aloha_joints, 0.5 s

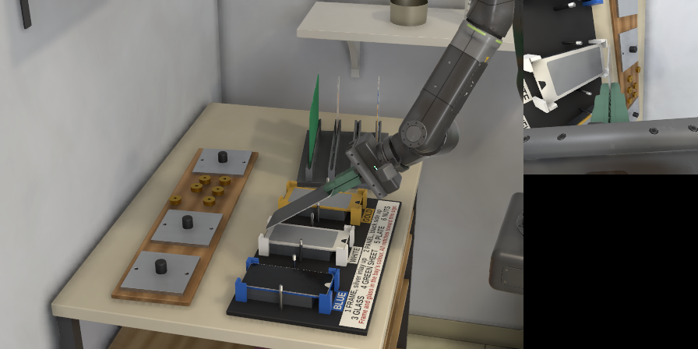R joints -37 30 121 51 -31 62, 471 149 153, 80 10 -59, 58 7 81, 1. Torso joints 469. Base. Camera 17 1526 948, 35 -81 -47, -92 -39 -2
[-0.650, 0.520, 2.106, 0.895, -0.542, 1.078, 0.01, 0.469, 0.000, 0.000, 0.000]

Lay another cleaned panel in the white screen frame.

[-0.668, 0.603, 2.112, 0.822, -0.608, 1.188, 0.00, 0.469, 0.000, 0.000, 0.000]
